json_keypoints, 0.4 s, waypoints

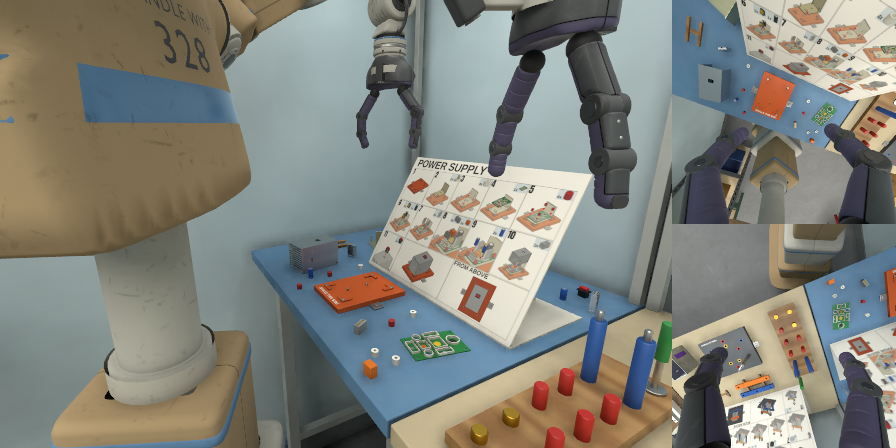R 393 -114 309, 0 0 -100, 0 100 0, 126, tips 0 -74 146, 0 74 147. L 342 297 319, -3 -5 -100, 76 -65 1, 88, tips 0 56 146, 0 -49 147. Base. Camera 212 -399 350, 4 96 -27, 100 -5 -3
{"right": {"points": [393.6, -113.7, 428.8, 393.3, -187.0, 308.9, 393.3, -40.9, 308.6], "thumb": [0.0, -74.4, 146.1], "index": [0.0, 73.6, 146.7]}, "left": {"points": [345.9, 303.0, 438.7, 382.9, 261.6, 319.3, 300.9, 332.4, 318.5], "thumb": [0.0, 55.7, 146.4], "index": [0.0, -49.3, 146.9]}, "base": [0.0, 0.0, 0.000]}

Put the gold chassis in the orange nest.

{"right": {"points": [393.5, -113.8, 428.9, 393.3, -187.1, 309.1, 393.3, -41.0, 308.8]}, "left": {"points": [359.6, 391.1, 425.4, 398.5, 378.7, 306.0, 320.2, 379.3, 306.0], "thumb": [0.0, 43.1, 143.9], "index": [0.0, -29.4, 130.8]}}
